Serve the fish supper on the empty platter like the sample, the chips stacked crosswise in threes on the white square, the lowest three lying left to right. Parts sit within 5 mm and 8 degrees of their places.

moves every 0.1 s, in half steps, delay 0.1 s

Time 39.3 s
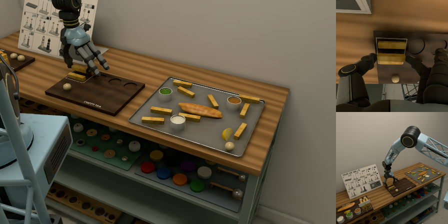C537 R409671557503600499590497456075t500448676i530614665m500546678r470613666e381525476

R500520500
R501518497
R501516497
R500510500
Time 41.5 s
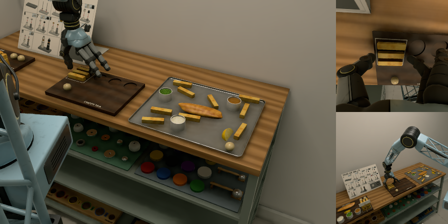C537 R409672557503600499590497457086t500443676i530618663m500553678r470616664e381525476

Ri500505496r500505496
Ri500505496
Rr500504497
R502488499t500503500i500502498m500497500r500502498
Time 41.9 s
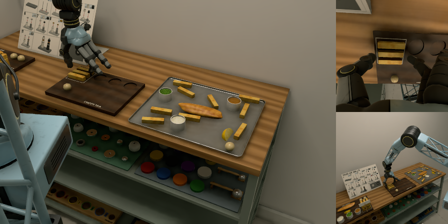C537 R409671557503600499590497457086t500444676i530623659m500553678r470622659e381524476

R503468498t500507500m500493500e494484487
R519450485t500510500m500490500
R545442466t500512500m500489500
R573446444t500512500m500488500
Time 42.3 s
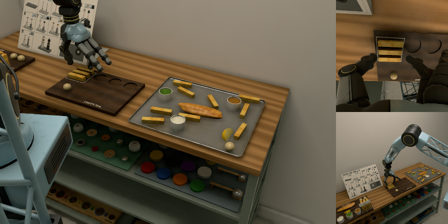C537 R410665556503600499590497457075t500449676i530624657m500547678r470624657e381521473

R592458429t500512500m500488500
R600470422t500512500m500494500
R605480419t500505500m500495500
R606486418t500505500m500496500
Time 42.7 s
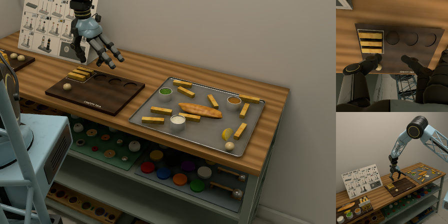C537 R427657543503600499590497457049t500462676i530625657m500535678r470624657e389509466

R605490416t500502499i500498502m500494499r500498502
R604494417t500502500i500500499m500498500r500500499
R604496417t500503499i500499501m500496499r500499500
R606498418t500501500i500501499m500501500r500501499
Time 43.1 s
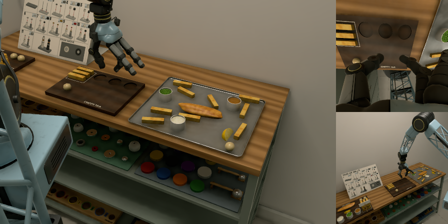C537 R448654527502600499590498457041t500466676i530624658m500530678r470623658e402501461

R606498418t500501500
R606500418m500501500
R606500418
R606500418499502498500
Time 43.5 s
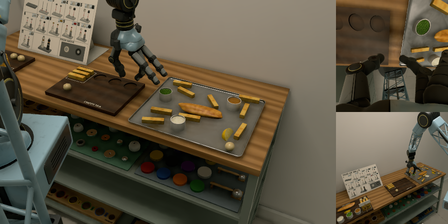C537 R469654510502600499590497457040t500467676i530625657m500530678r470625657e415497457

R605500416
R604500417
R604500417499500498500
R604500417
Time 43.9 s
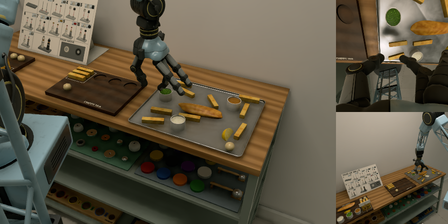C537 R490654494503600499590497456040t500467676i530625657m500530678r470625657e429495452

R605500419
R606502418
R606504418
R604506417
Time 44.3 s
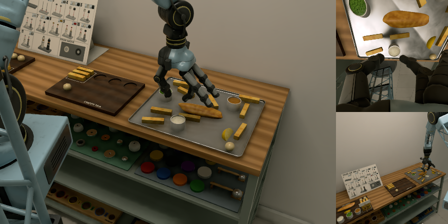C537 R511655477503600499590497457040t500467676i530625657m500530678r470625657e444495448

R604508417499500498500
R604514417
R602522418
R596532424
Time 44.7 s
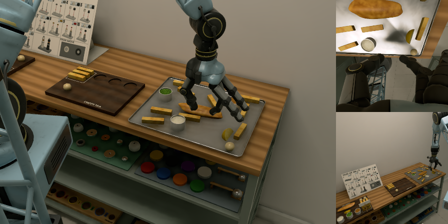C537 R532656461503600498590496457040t500467676i530625657m500530678r470625657e460498443

R586542434
R563550451
R535554470
R514542488
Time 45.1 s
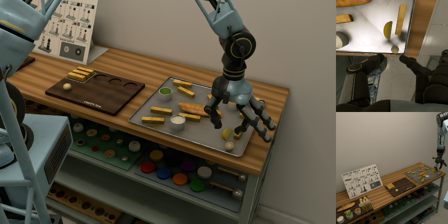C537 R549664447503600498590496457040t500467676i530625657m500530678r470625657e476505439

R501524497
R500506500
hold
hold
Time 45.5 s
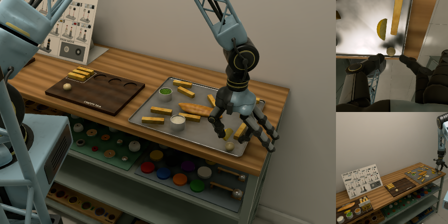C537 R551670446504600498590496457040t500467676i530625657m500530678r470624657e480509439

R498518501
R498536501
R498546501
R501540502
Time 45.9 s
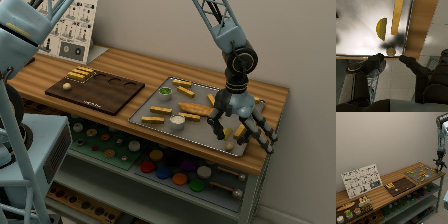C537 R551673446504600498590496457040t500467676i530625657m500530678r470624657e482511440

R500528500
R500518500
hold
hold
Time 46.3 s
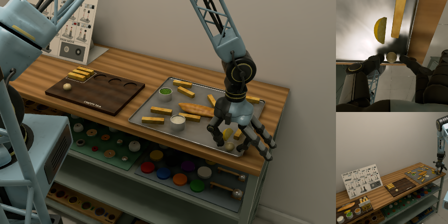C537 R551680446504600498590496457040t500467676i530625657m500530678r470624657e485515441

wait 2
Rt500503500m500497500
Rt500505500m500495500
hold
R500500500t500505500m500496500
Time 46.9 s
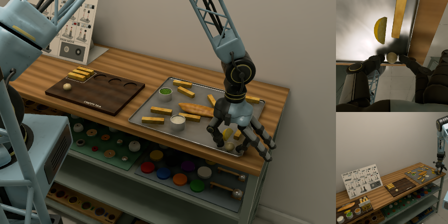C537 R551680446504600498590496457036t500469676i530625657m500528678r470624657e485515441

Rt500505500m500496500
Rm500496500
Rt500501499i500499501m500498499
Rt500501499i500495504m500497499r500495504
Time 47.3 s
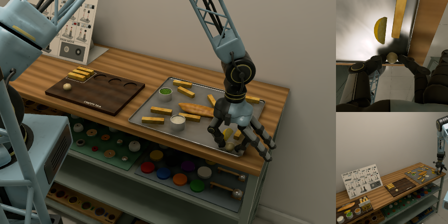C537 R551680446504600498590496457028t500473676i530625657m500525678r470624657e485515441

R498488501t500503499i500494505m500495498r500493506
R497468502i500493505m500495499r500493506
R481444510500496500500i500493505m500496499r500493505
R453430524500490500500
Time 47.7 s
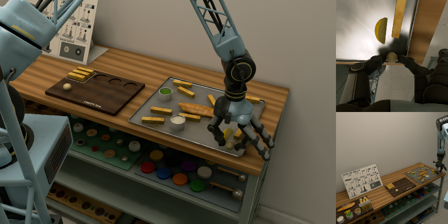C537 R551678446504600498590496457028t500473676i530619661m500524678r470619662e483513441

R422432542500482500500
R399444557500476500500
R386462563498468501500i500498502m500496499r500499501
R381474566498462501500
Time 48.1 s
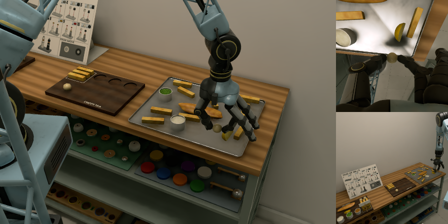C537 R537665454505600499594495467027t500474676i530614665m500524678r470614665e469501440

R378482566498458501500
R378488566500456500500
R378492566500452500500
R378496566499450503500
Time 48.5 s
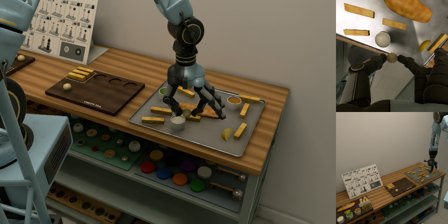C537 R513661467505600500600495494027t500474676i530613666m500524678r470613666e454494441

R379498568499448503500
R378500566499446503500
R379500568500446500500
R379500568500444500500
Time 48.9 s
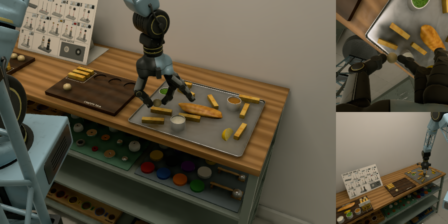C537 R489660480504600501595495530027t500474676i530613666m500524678r470613666e442491443

R378500566501444502500
R378500566501444502500
R380500565501444502500
R378500566500444500500
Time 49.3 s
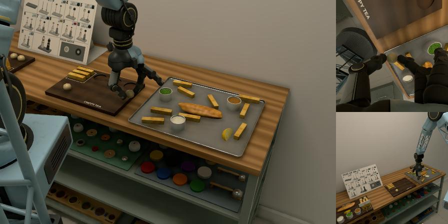C537 R464660493504600503576495564027t500474676i530613666m500524678r470613666e431490445

R378500566499446503500
R378500566499448503500
R379502568501450502500
R378506569501452502500
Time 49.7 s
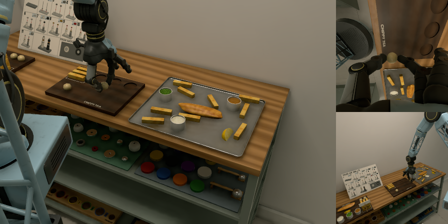C537 R440660506502600503547496588027t500474676i530613666m500524678r470613666e421491449

R378508566500456500500
R381512567500458500500
R381518566501460502500
R383526563501466502500
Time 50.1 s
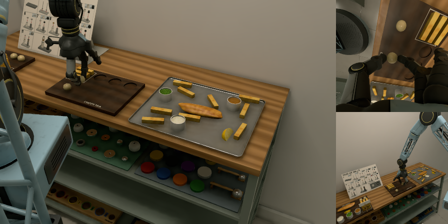C537 R415662520501600504516496599027t500474676i530613666m500524678r470613666e411495455

R396536557501472502500
R415544546501480502500
R443550530501488502500
R472548516503494501500
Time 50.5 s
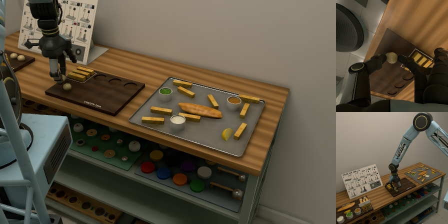C537 R394669531500600504496496600027t500474676i530613666m500524678r470613666e403504464

R490536507
R498516501
hold
hold
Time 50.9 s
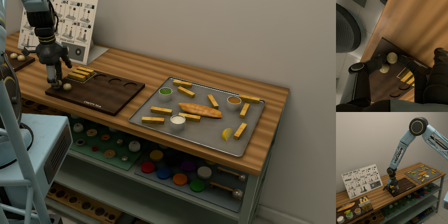C537 R390676534500600504493496600027t500474676i530613666m500524678r470613666e400510469

hold
R502504499t500502500m500497499
R502504496t500501500m500499500
R502504496t500499500m500501500
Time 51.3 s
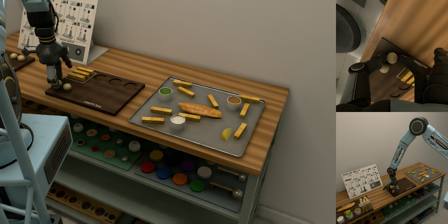C537 R390676534500600505493495600027t500474676i530613666m500524678r470613666e400510469

hold
R500500500t500499500m500501500
R500498500t500498500m500501500
R500486500t500497500m500503500
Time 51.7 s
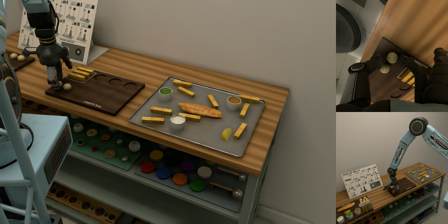C537 R391676533500600505493495600030t500473676i530613666m500526678r470613666e400510469

R500474500t500496500m500504500
R500460500t500496500i500505496r500505496
R500458500i500508494r500508494
R500470500i500509493r500509493
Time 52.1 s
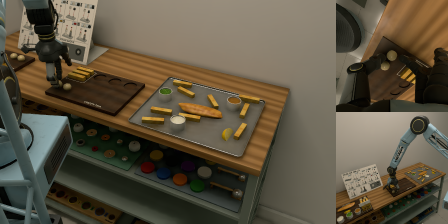C537 R391672533500600505493495600036t500469676i530613666m500529678r470614666e400507466

Ri500507494m500501500r500507494
R500500500i500505496
Rr500503498
hold
